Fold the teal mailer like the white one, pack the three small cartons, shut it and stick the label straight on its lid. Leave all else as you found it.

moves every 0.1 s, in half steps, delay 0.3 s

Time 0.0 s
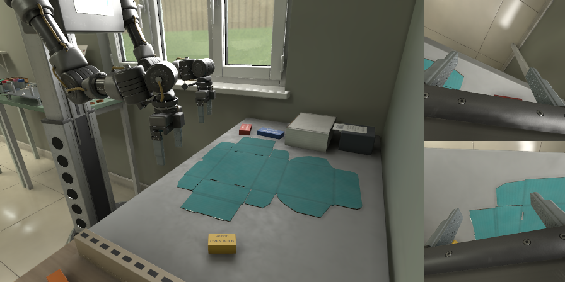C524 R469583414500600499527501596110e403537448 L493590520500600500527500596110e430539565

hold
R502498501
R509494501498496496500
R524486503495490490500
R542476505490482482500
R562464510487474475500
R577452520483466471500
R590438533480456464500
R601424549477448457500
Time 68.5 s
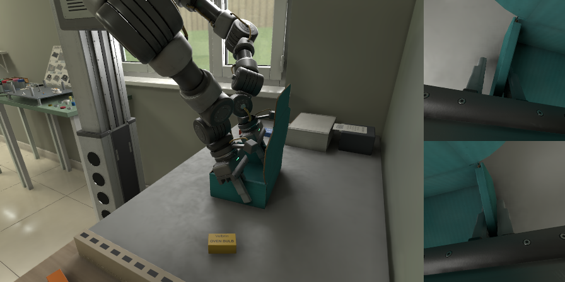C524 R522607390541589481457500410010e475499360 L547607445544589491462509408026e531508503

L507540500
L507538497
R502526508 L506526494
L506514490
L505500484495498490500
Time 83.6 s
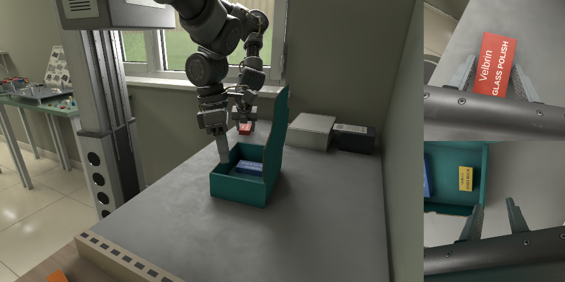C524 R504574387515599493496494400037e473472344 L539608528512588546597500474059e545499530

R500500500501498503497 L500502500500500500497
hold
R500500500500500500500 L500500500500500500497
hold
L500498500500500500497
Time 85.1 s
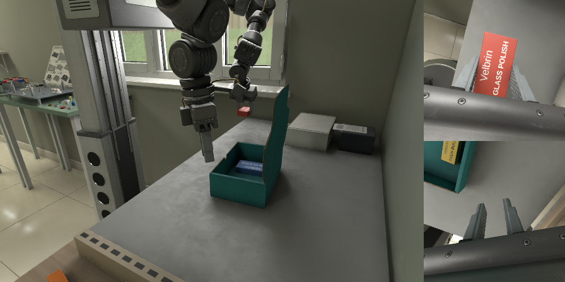C524 R496570380509599495517494402028e465467337 L538584523518591536587502452048e553481533

L452498373492560502500
L453498374494560499500
L466498373495558497500
L483498365496560495500e458492415
L501500366497560493500e465494436
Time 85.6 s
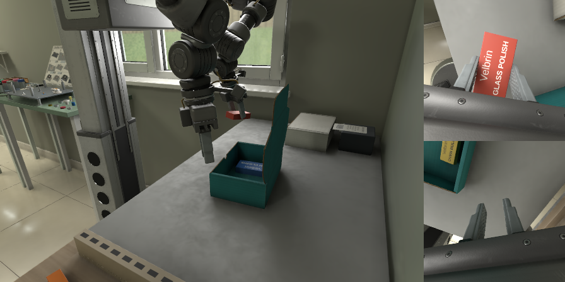C524 R496570379509599496517494402028e465467337 L526581493527595518552501415048e548479507

L512500366496560491500
L517500367497558489500e471502459
L520498366498558487500e473516471
L518500365498556485500e474532481
L518502365499552483500e472546488
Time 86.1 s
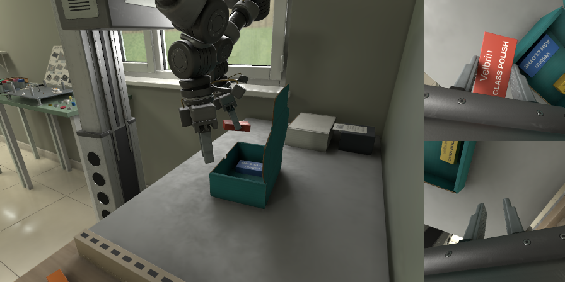C524 R496570379510599496517494402028e465467337 L523581460536593499503498400048e538479487

L518512372498538487500e465552485
L521528379e451556477
L519562413e443572486
L516600456498500499500e441590504
L511614490e446588516
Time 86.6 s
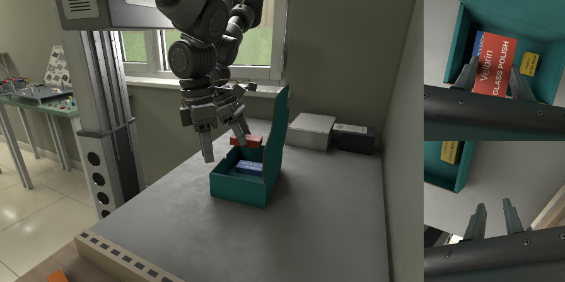C524 R496570379510599496517494402028e465467337 L527582427542589481459500409048e530487481

L505598503e453572515
L504568505e465550511
L503540507
L502516504
L501506503
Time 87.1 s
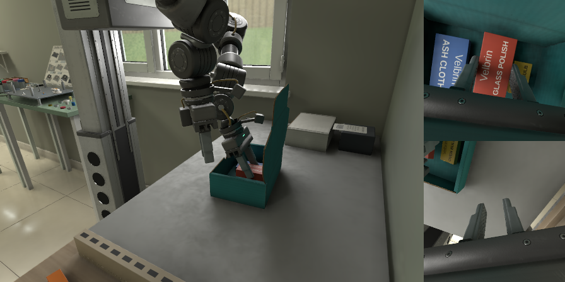C524 R496570379510599496517494402028e465467337 L530602415543588480457501410048e516505480

hold
hold
hold
hold
L500500500500500500510
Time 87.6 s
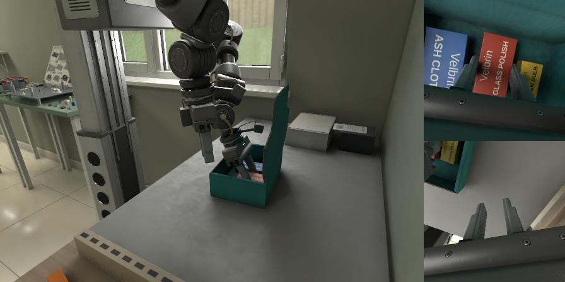C524 R496570379510599496517494402028e465467337 L530608415543588480457500410048e513509481

hold
hold
hold
hold
L500482500
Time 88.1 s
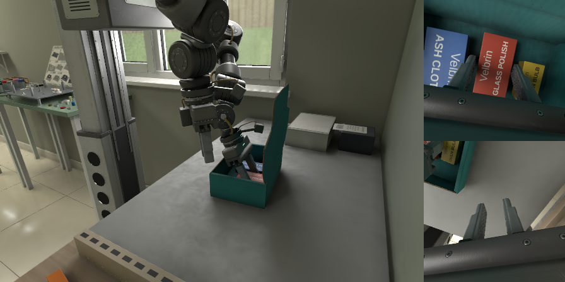C524 R496570379510599496517494402028e465467337 L530608415543588480457500410058e513509481

L500452500
L502414501
L501386503500500500497
L505376522506510501500
L508382547517528503500
L513398574531552507497
L517410593543578510500e584384536
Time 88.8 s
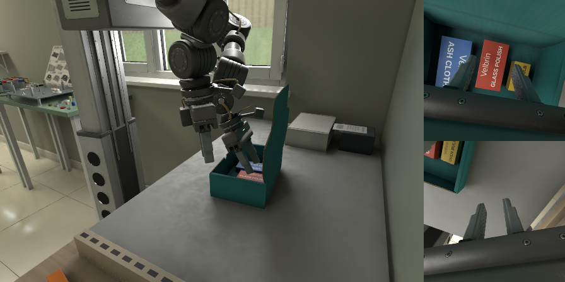C524 R496570379510599496517494402028e465467337 L530593416543588479457500410058e522503483

R507482511499492502500 L521422607548594513497e586350537
R515454528498480503500 L524426614548602518500e577346550
R544430527499452506500 L541426601542604524497e562374567
R581420513499418513500 L570426577535608527500e546394566
R613428488501396517500 L597434544526602526497
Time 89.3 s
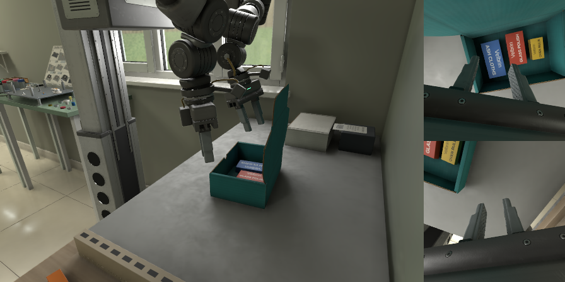C524 R496569380509599496518494402028e465466337 L533568433529595485419515443048e541479492

R632440469504388517500 L616444513521594527500
R619470463505408510500 L606468488512568522497
R592500470504442505500 L578498473505534510500
R554516482502472504500 L543512477501510503497
L516508489
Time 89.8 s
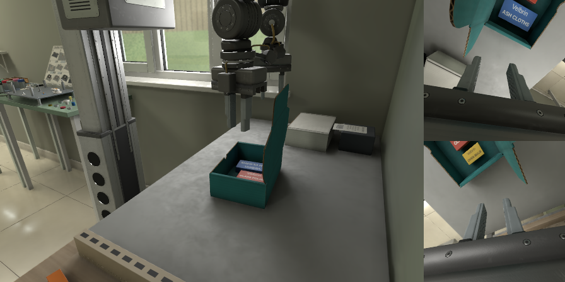C524 R517552381500600499576500435028e478451346 L551552449502600499404502528042e551455503

L503502499499500497497
R498498503 L498500503
L499500502500500500497
hold
L499502497500500500497
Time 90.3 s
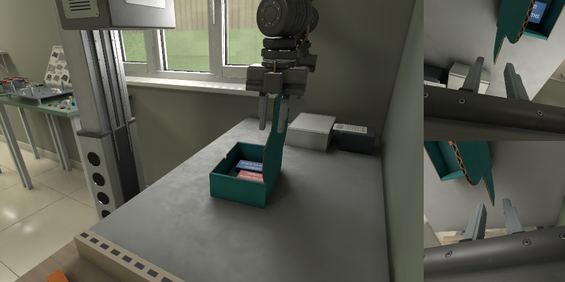C524 R530553376496600502591504458028e486451353 L563552445497600501410497542033e548455497

hold
hold
L499498502
hold
hold
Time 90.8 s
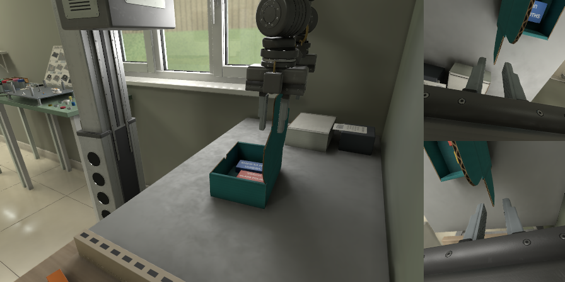C524 R530553376496600501591504458028e485451353 L562552445497600501410497542027e548455497

R498498499 L499500502
hold
L499498502
L500498500
R499500502
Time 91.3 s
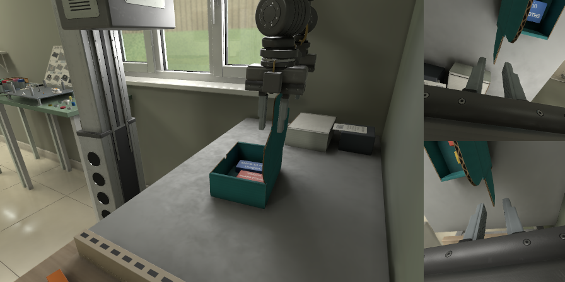C524 R530553376496600501591504458028e485451353 L562552445497600501410497542027e548455497

R499506502 L500506500
R493528503499500497500 L496528502
R491548504 L492550502
R492558502499502497500 L492560502
R497554501500502500493 L497554501501500498492
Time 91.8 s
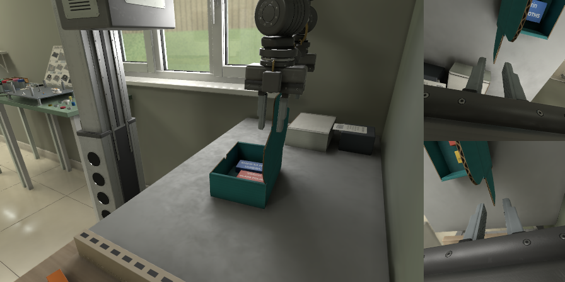C524 R530553376496600501591504458028e485451353 L562552446497600501409497542027e548455497

R498538499500500500500 L499538502
R500518500500500500473 L499520502498500499473
R499506502
R499500502
L500500500
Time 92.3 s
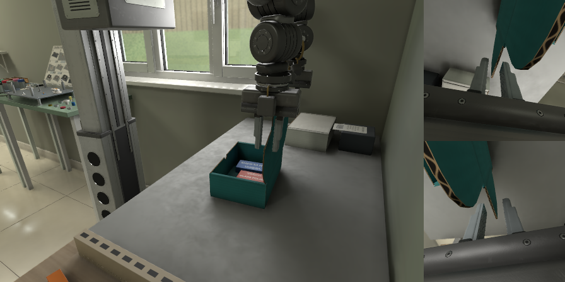C524 R529565377497600501590503457022e486459354 L561564446498600502410497542019e546463495

R499500502500502500500 L500500500500496500500
R495498504500516500500 L494498501500484500500
R489496507500534500500e494498494 L486498503502466501500
R482496514500556500500 L478496505502444501500
R478496520499574502500 L469496504503426499500
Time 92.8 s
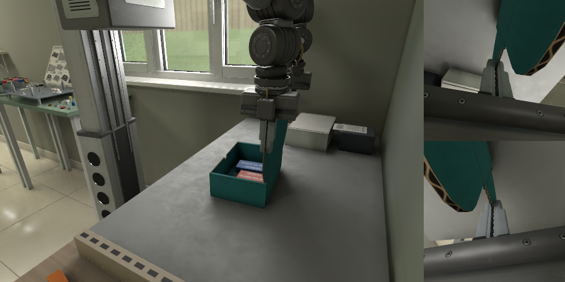C524 R528565377498600501590503457002e486460354 L561565446498600501409498542002e547464496

R478498528499590502500 L461498502503412499500
R479498534499598502500 L460498496501404498500
R482500541498600499500 L458500488499398497500
R485502543499600494500 L459502482499398494500
R489504545498596492500 L461504480495402492500e493520496
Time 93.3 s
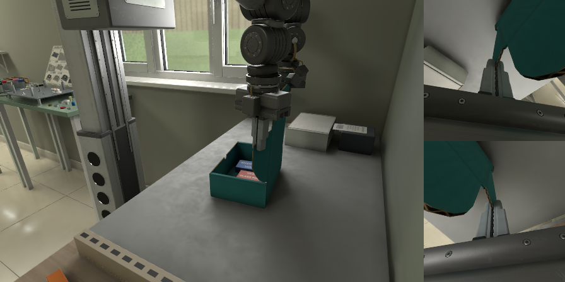C524 R524565380498600501558502419002e483462351 L556565447498600501400498493002e548467499

R491504544499592490500 L462504478492410490500e494514494
R494506541499580483500 L465506481490422486500e495506492
R489510536498564477500 L466512486486436482500e497512498
R481518531493542470500 L465518495481458474500
R473524525488522462500 L464524506479476466500
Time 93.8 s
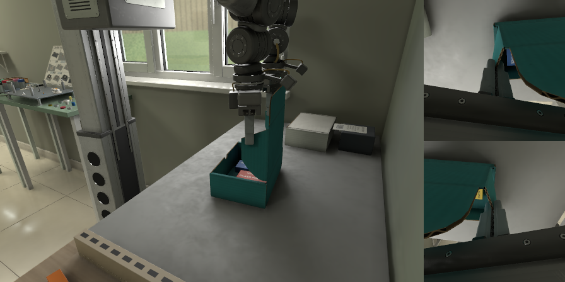C524 R521565390504600498478499402002e482469352 L546565443503600499439501421002e547473500

R466530521484508457500e491546511 L462530512477492457500
R464534520481502455500e498556522 L463534515479498454500
R466536517479496458500 L467536515481504455500
R472534511479492466500 L475534513485508460500
R482526506483490475500 L484526511493510470500
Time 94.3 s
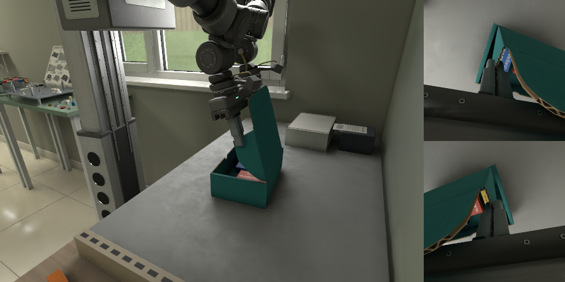C524 R516570396529595486447503415002e480478353 L538570443529595487468496405002e546479501

R489518503488492485500 L491516506497510479518
L495508504
hold
hold
hold
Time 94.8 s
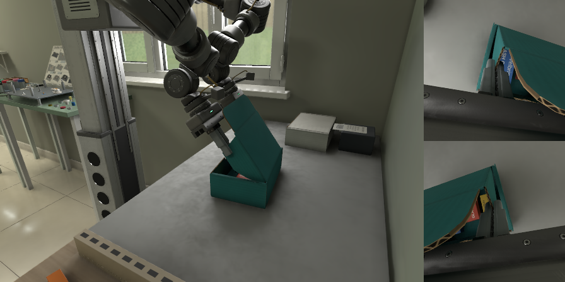C524 R510577399554580475453504412002e480491359 L533577446553581475463496407002e539489496

L497496501
L492488505
L482472510e496478476
L482460522495492504500e498448458
L494448543479462518500e516410467
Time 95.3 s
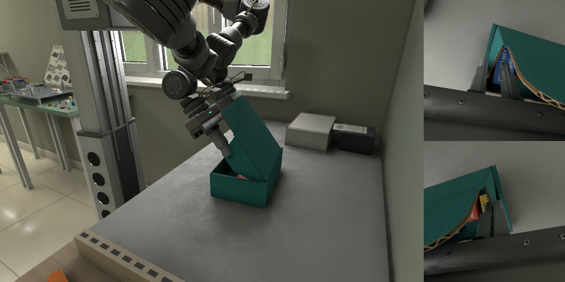C524 R510577399555580474453504412002e480492360 L532576446554580474461497408020e539490496

L512444564464430534540e535380493
L526436568456406544540e549374531
R499502502500500500500 L532428555454394547540e554394564
L532416525456390548540e542390566
L526410493458390545540e530394547
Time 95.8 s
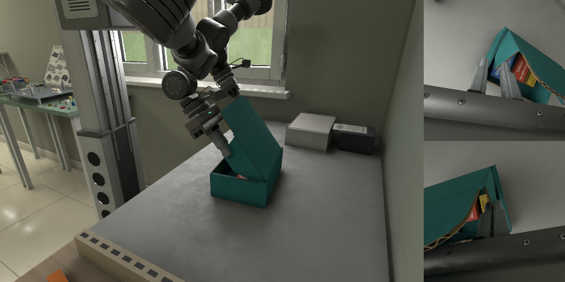C524 R510577399555580474454503411002e480492360 L531565456550584476493477403020e542475490

L512414458467402538540e508412514
L498426435477420530532e493438489
L489444420487454518500e477454457
L481462413e461452431
L473486408e453472417
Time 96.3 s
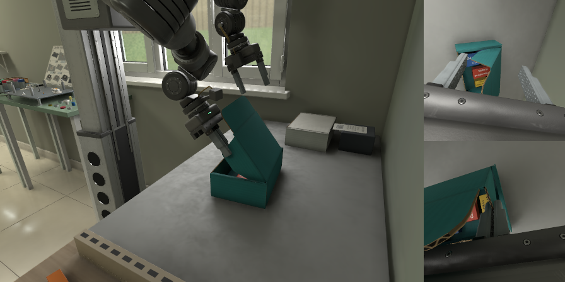C524 R510577399555579474454503411002e480492360 L536545456535592484576462448090e550449502

L471506411e453500421
L473514427
L482512446500500500500
L491506473
hold
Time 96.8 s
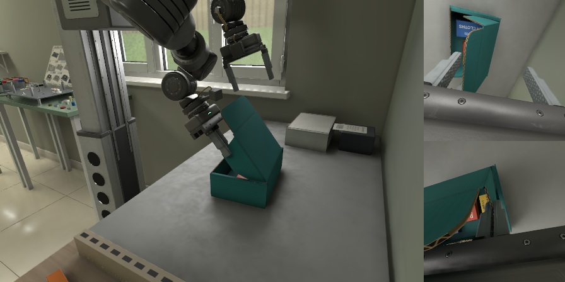C524 R510577399555579474454503411002e480492360 L531540435532593485585464460100e541441486

hold
hold
hold
L501500498
L503502499
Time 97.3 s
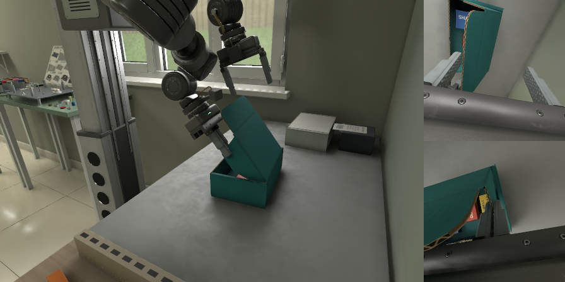C524 R510577399555579474454503411002e480492360 L529541430532593485585464460100e537443480

L503502499
hold
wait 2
L504506498
L508510498
L508514498
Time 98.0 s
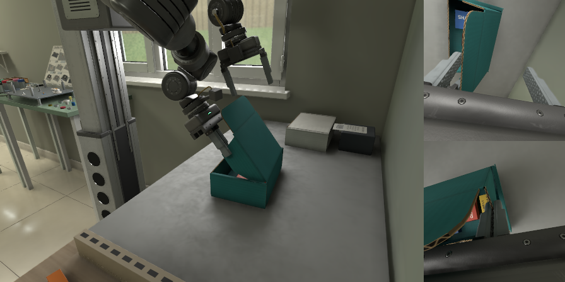C524 R510577399555579474454503411002e480492360 L529541430532593485585464460100e538444481

L506514499
L500514500
L494512501
L493512503
R499500502502500501518 L493512503
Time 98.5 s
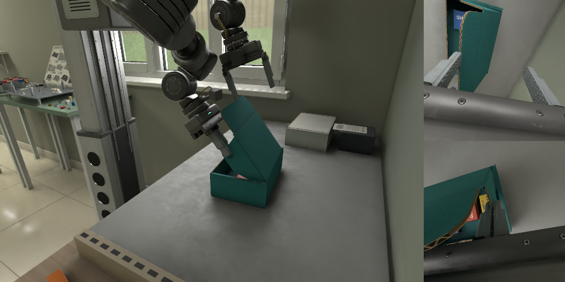C524 R510577399555579474454503411002e480492360 L530544429532593485585465460100e538446481

hold
R497498505 L500506500499500497500
R489490510e515502521
R482480510e556472554
R471470498e603420592
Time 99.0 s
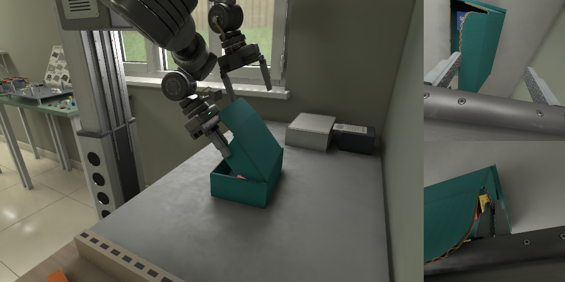C524 R510577399555579474454503412012e480493360 L529546430532594485585465460100e538447480

R461466476499500502500e608394600
R467476458500500507500e544406516
R481492455505500510500e474428418
R491500457510500511500e432444371
R497500460511498512500e425452383
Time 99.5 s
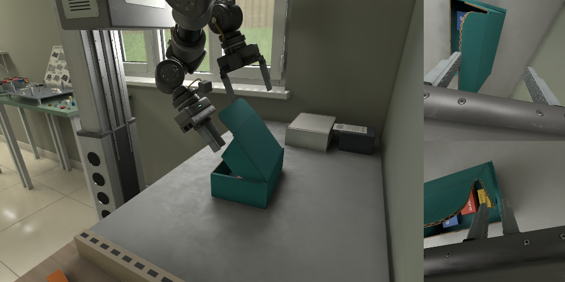C524 R503572398555580475454504411020e495482374 L529546430532593485584464460100e538447480

R498498466511496512500e426458402
R499498471511496509500e433466423
R515508465517494518500e416476419
R544524448528490531500e402490418
R575534436538488540500e416510438
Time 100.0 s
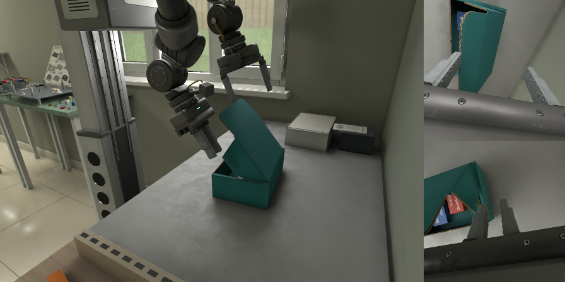C524 R501572387547586482454506411020e483468352 L529546429533593485584464460100e538447480

R590540443541488544500e467534484
R600540461538490540500e525542527
R604540484529494530500
R603540512516496517540
R591542540505498508540
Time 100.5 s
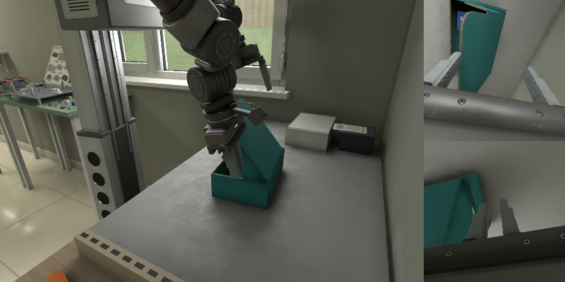C524 R515579375520598508458516411020e467468338 L529546430533593485584464460100e538447480

R575544565501500503540
R560542582500502500540
R548542593498502499540
R543542597498500499540
R530538592498500499540 L494506501498500496500
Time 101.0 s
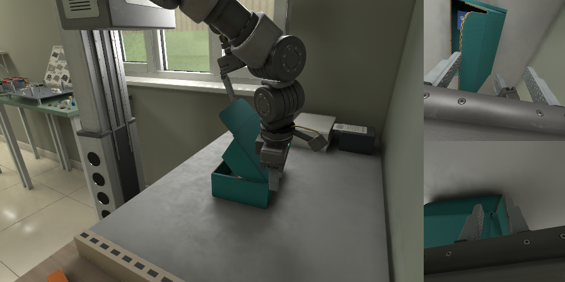C524 R538590383508598519458521411044e484479357 L529546430532593485584464460100e538447480

R510530572501500498530 L484514507495500490500
R496520545 L478524510492500486500
R494510517 L473532509493500484500
R492506509500500500500 L479542508492500486500
L485552505495500490500
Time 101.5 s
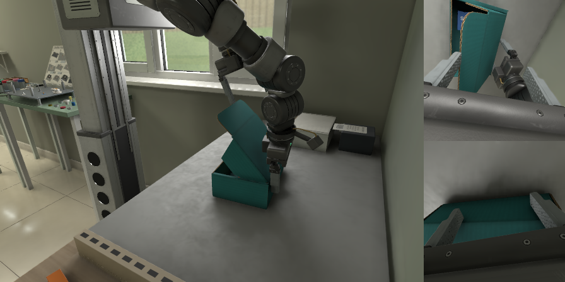C524 R545598403509598519458521412110e493489377 L527548431536592483583460461100e537448479

L498558499
L508564495e494566501
L514566492501498503500e510574522
L517564492506498513500e521574539
L521562489510498525500e524560545
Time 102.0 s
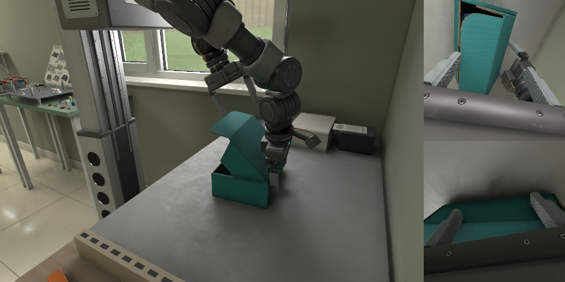C524 R545599404510598518459521411110e493490377 L522558434541589481580454461101e533457474

L524562489516498536500
R496502502 L524560489517500541500
L518560490519500542500
L510556495516500536488
L498550499513500529500
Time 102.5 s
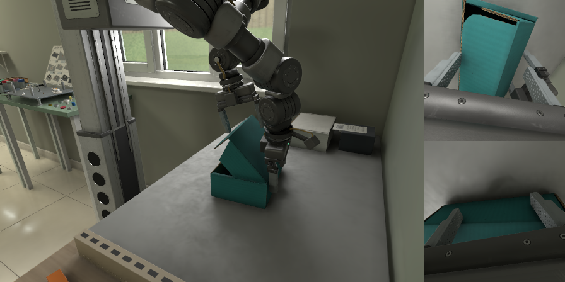C524 R545599405510598518458521412110e493490378 L526574432523597490587475459100e536472482

L493538503508500521500
L493532503506500513500
L497532501504500509504
L500530500503500507500
L497534501503500507510
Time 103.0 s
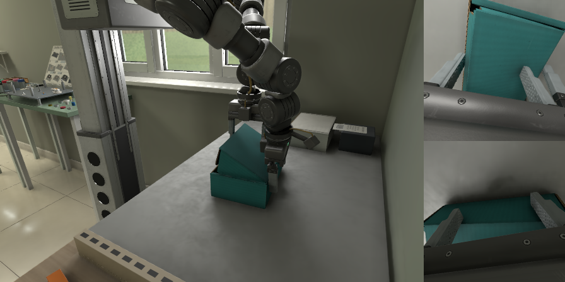C524 R544599405510598518458521412110e493490378 L527584431498600501590503457088e533480481

L497538501
R493502503 L496540502503500507510
L490542505
R507504493500500500500 L505500496502500501500
hold
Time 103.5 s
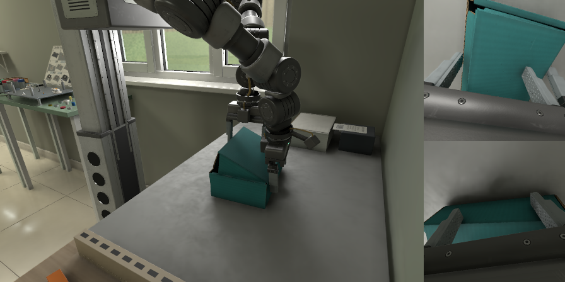C524 R545599404511598517458521412110e493490378 L526585432498600501590502457102e532482481

R506500494
R499490502 L498492503
L498492503500500500497
R500496500 L502496501500500500497
L502502501500500500497
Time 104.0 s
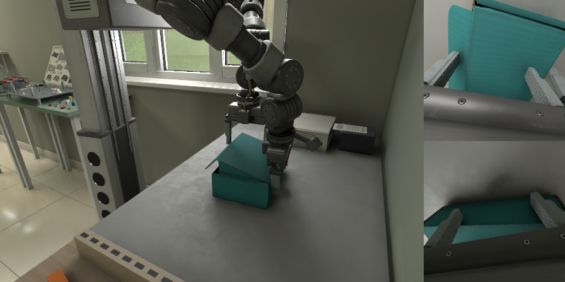C524 R546600404510598518458521412110e493491378 L526585431498600501590502457106e532482481

hold
hold
L499488502497502493500
R498508499 L496478502494506487500
L496454502489504479500
